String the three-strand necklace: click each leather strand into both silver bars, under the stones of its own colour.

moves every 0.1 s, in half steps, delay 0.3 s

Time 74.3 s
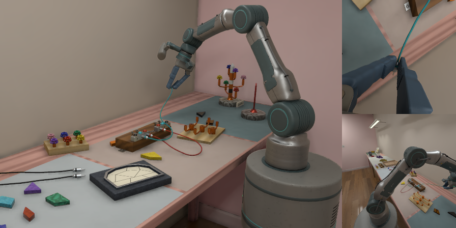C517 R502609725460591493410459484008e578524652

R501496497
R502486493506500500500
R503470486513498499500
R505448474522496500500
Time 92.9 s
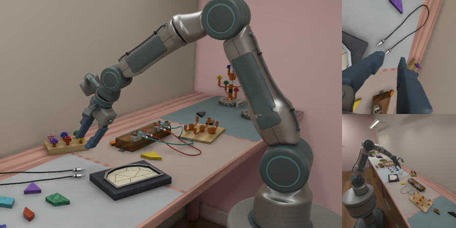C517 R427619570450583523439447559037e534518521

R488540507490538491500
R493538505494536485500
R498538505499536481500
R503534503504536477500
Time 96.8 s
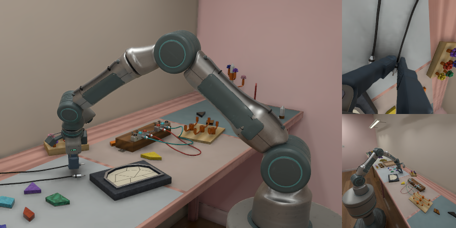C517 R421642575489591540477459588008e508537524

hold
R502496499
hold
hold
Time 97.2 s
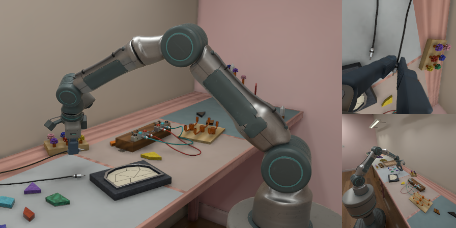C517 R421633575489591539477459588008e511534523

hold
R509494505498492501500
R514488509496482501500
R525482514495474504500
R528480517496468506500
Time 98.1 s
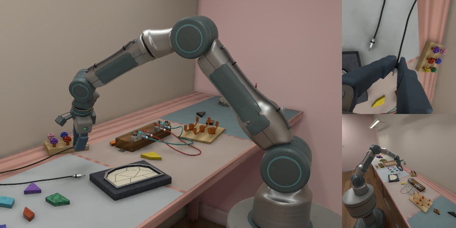C517 R427629578478592534458460582008e520527525

R538482526510460505500
R540482525512460504500
R541484527516462502500
R541484529518462502500
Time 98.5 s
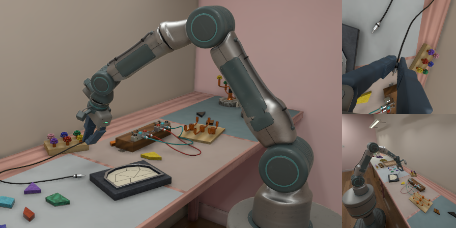C517 R434626584466589530439455565008e530521526

R541486527519464499500
R541488529520464496500
R543490528523466493500
R543490528524466490500
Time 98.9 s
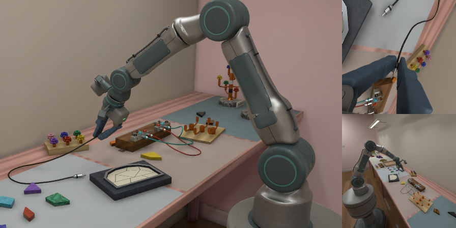C517 R442623589457585530425448541008e538517527

R543492526523466487500
R543494528522468485500
R543496528519468482500
R543496528518470480500
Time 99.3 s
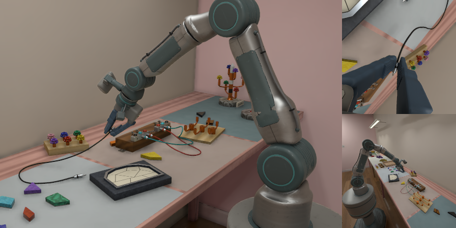C517 R450621595455583533415449514008e543515527

R543496526517470478500
R543500526516470476500
R543502526514468475500
R542504524509470475500
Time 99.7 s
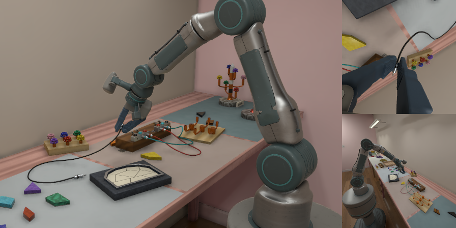C517 R459621601459584535409460489008e547514528

R544506524507470474500
R541508522504470473500
R539510521502470471500
R538512519499470470500
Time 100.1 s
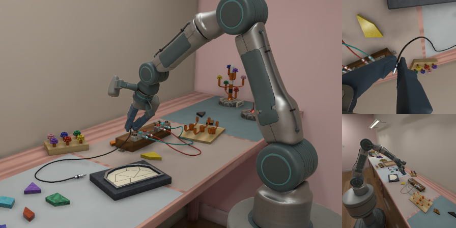C517 R467622606467588533408478466008e548514530

R537516518497470471500
R534520517493470472500
R531524514490470474500
R528526511488470475500
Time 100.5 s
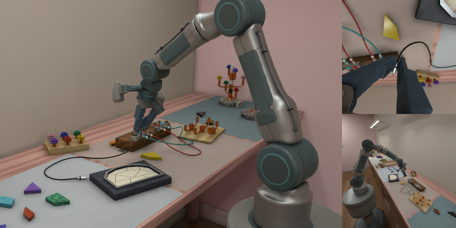C517 R475625610479594527415496447008e546516535

R524528508486472475500
R519530503484472476500
R513528501485474478500
R510526498486478482500
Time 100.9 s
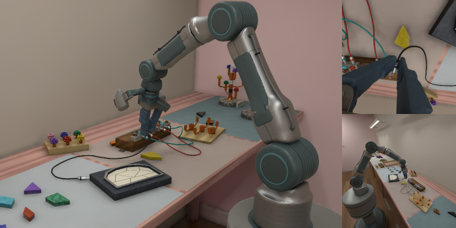C517 R481631613492598516429505430008e542521542

R506520498489486489500
R503520497493492494500
R503516497
R501512497
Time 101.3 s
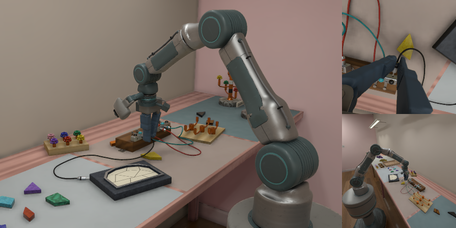C517 R482637613502600505441505419008e537527548

R501504497
hold
R501498497
hold
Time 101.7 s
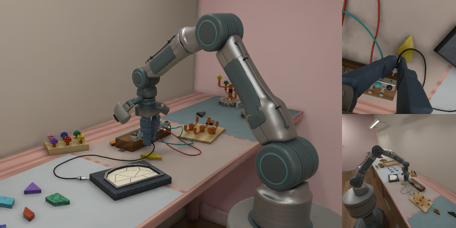C517 R483640613503600504442505419008e536528549

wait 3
R499496496
hold
R500496496
hold
hold
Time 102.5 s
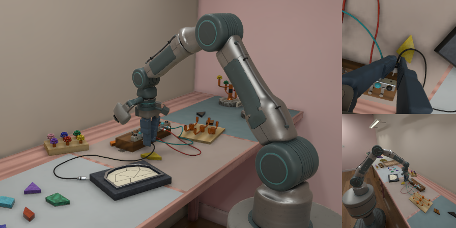C517 R482640613503600504442505419008e536528549

hold
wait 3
R491496506500496500500
R482496514500494500500
R482498514
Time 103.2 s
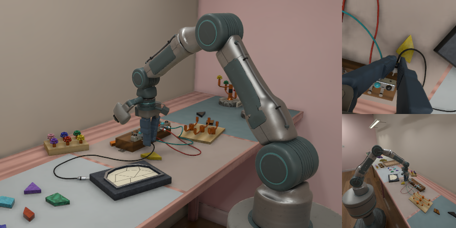C517 R483640613503600504442505419008e536528549

R490498508
R494496502
R493496503
R491498504
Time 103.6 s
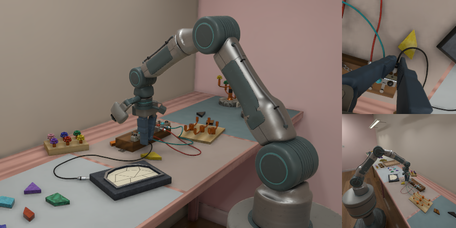C517 R479640616503600504444505417008e534530551

R491498504
R493498503
R491498506
hold
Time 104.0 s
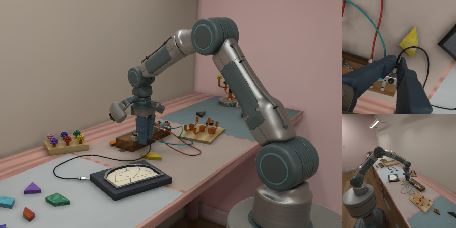C517 R478640617504600504444505417008e533532552

hold
R496496501
hold
hold
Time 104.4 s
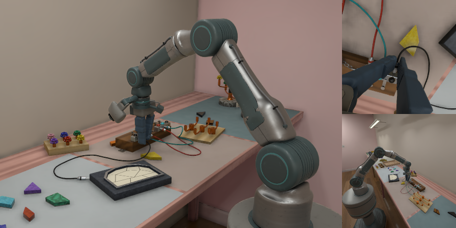C517 R478640617504600503444505417008e532532552

R497496499500500500505
R501496497502500499500
R507500495511500496500
R515504494522502489500
R518506491526502485500
R515504494525502486500
R509502494515502490500
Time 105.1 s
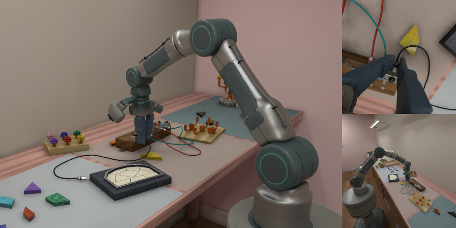C517 R478641617506600508444510418013e532531550

R504498499
R501498497502500499500
hold
R501496497500500500487
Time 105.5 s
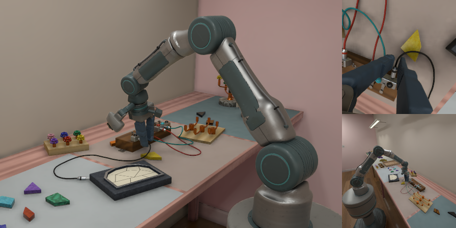C517 R480642616515597521444526421013e530530547

hold
hold
hold
hold
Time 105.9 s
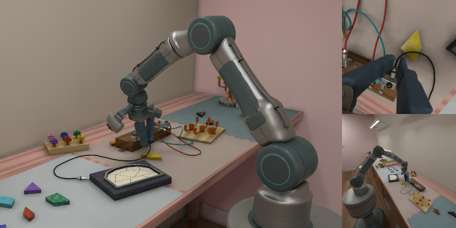C517 R480642616515597521444526421013e530530547

hold
hold
hold
R501494497498500494500
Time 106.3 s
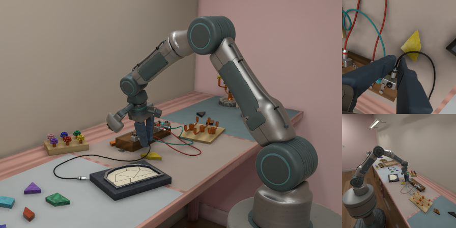C517 R480642616515597521444526421009e530530547

R501492497494502491500
R497494499495502493500
R493496503
R488498507
R481498512
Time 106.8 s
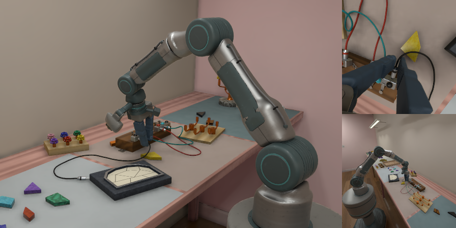C517 R480641616519596518445526421009e529531548

R477498513
R476498516
R477496513
hold
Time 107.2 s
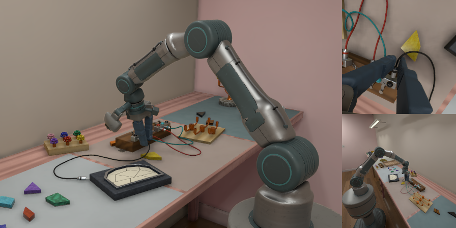C517 R479641617520596517445526421009e527534549

hold
R491498506
R501498497
R503496497
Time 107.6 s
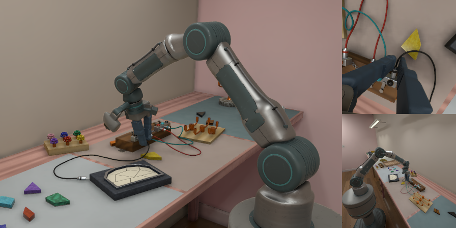C517 R479641617521596516444526421009e526535550

hold
hold
R501496497500500500510
R499496496500500500504
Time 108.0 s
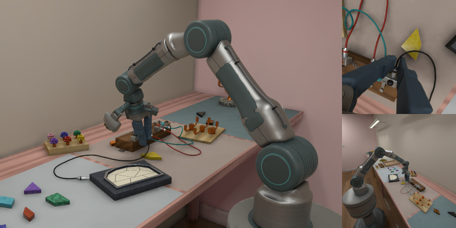C517 R479641617520596518445526421009e528533549

hold
R499498498
hold
hold
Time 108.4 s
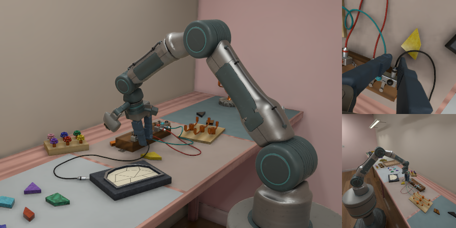C517 R479641617520596518445526421013e528533548

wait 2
R501476497501500502500
R501456497501502504523
R499450496507508512500
R497456497511516522500
R490462491514520529500
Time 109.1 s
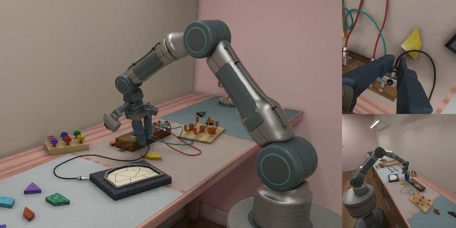C517 R479639616519597518445525421013e529531547

R483464485512522532500
R479468478511522532500
R477470475509524533500
R476472471509524533500
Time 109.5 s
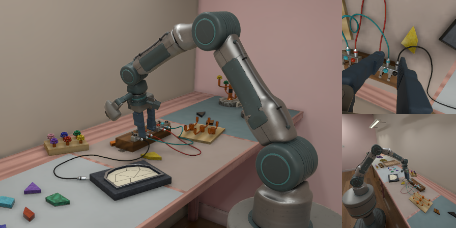C517 R477631616506597524433522429036e536524541

R473474470507524534500
R472478468502524533500
R470480467501524534500
R469482465498524533500
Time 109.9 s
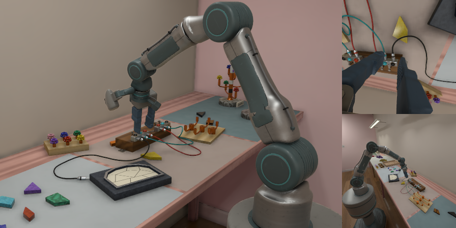C517 R472625611489595530418509443036e542518534

R470484462495524532500
R469486460493526531500
R469488459491526532500
R466488458488526530500
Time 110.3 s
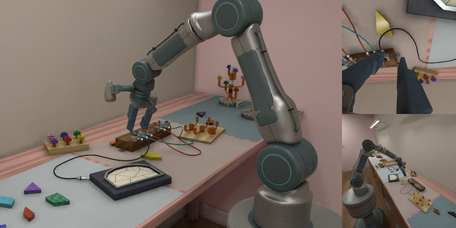C517 R466622605473590534410489458036e546514529

R466490458485526527500
R465492454482528524500
R465494454481528523500
R466496451480528521500
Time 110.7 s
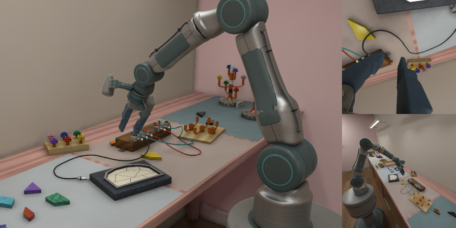C517 R459620597461585534408467477036e547513525

R466498451479530517500
R464500452478530515500
R464502452477532511500
R466506451478532509500
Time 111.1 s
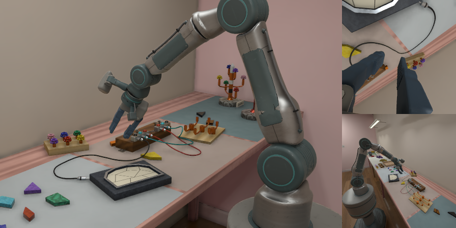C517 R452619588454583531412452500036e546513523

R468506450478534504500
R468510450479534502500
R466512453478536500500
R467516455482538498500
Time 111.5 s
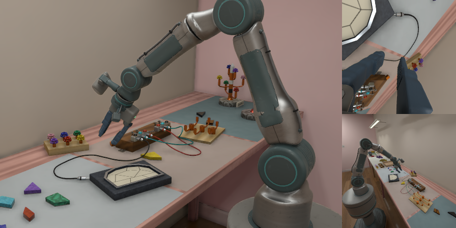C517 R444620578455584529419447527036e542514521

R469518454484538498500
R472522455488538496500
R473526459491540495500
R475532463495540493500
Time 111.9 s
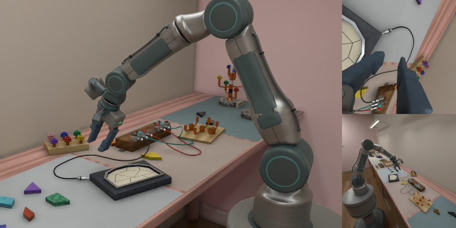C517 R437624569462588527430453554036e535517519

R478536466498540494500
R485538474499538496500
R491538482501534497500
R497530493502524499500
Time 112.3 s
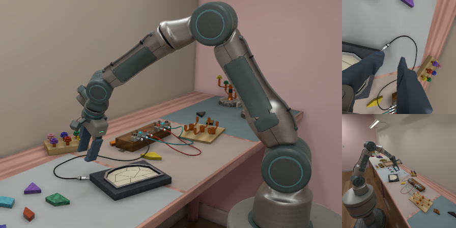C517 R432629562472591530444459572036e527520517

R499520496502516499500
R502510499502510499500
R502506499502506499500
R504504500500504500500
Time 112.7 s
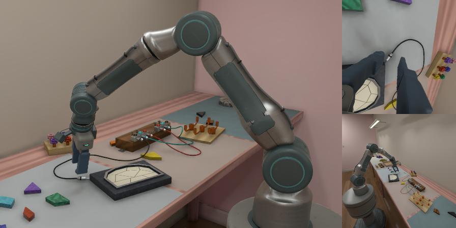C517 R429637558482592536462460583036e518527515

R504504500500504500500
hold
hold
hold
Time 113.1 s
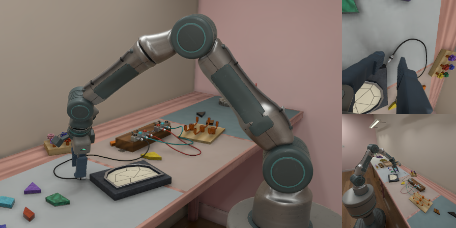C517 R429639557485591537465460585036e516528515

hold
hold
hold
R503498503
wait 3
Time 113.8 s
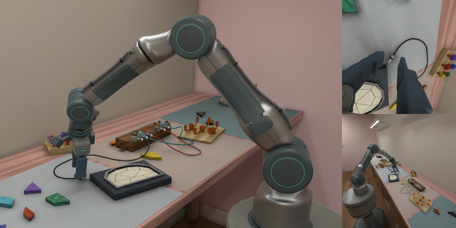C517 R429639558485591538466459585036e516528515

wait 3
R503506501493500498487
R501514504485500495500
R500522506479500491500
R500522504479500491500
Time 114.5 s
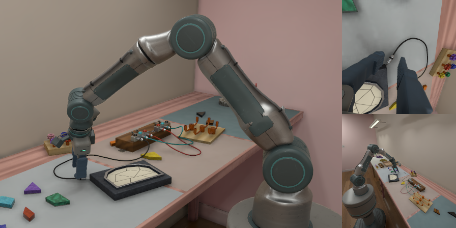C517 R429640558485592536466461585036e516528516

R501522502483500494500
R503522501488500496500
R503520503
R503516501497498499500
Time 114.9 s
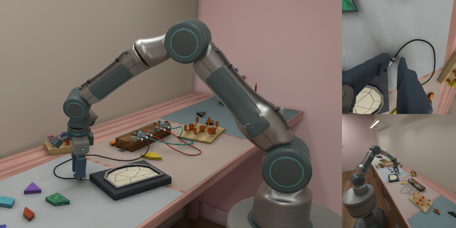C517 R428645559490597524464474590023e512532520

R503512501
R502510499500500500500
R502506499
hold
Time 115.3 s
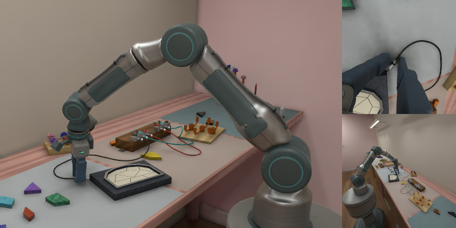C517 R429649559492597521463478590023e511534522

hold
R503498501500500500493
hold
hold
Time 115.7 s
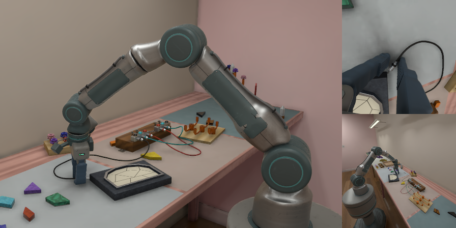C517 R429650559492597521463478590023e510535522

hold
R502498499503500501500
R503500501510500505500
R501502502521500509500
